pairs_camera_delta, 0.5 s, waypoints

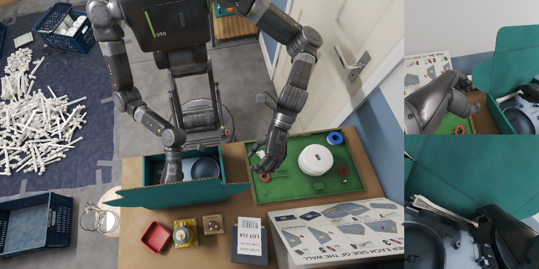R -89 227 894, 7 76 65, -15 65 -74, 0, tips 18 56 116, 23 78 127, 5 36 72, -9 33 67, -20 34 62. L 162 84 734, -48 56 68, -6 -79 61, 34, tips 15 -22 124, 21 -71 126, 4 -72 126, -13 -72 121, -27 -74 110. Base. Camera 1776, -11 -42 -90

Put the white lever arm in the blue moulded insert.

R: position x=+0 y=+5 z=+9 rotation rx=+0.2 ry=+0.3 rz=-0.2 thumb thumb_x=+1 thumb_y=+9 thumb_z=-5 index index_x=-1 index_y=-9 index_z=-1 middle middle_x=+0 middle_y=-1 middle_z=+0 ring ring_x=+0 ring_y=+0 ring_z=+1 little little_x=+1 little_y=+0 little_z=+0 | L: grip=-1 thumb thumb_x=+0 thumb_y=+1 thumb_z=+0 middle middle_x=+0 middle_y=+0 middle_z=+0 little little_x=+0 little_y=+0 little_z=+0 | base forward=+0 left=+0 turn_left=+0.0
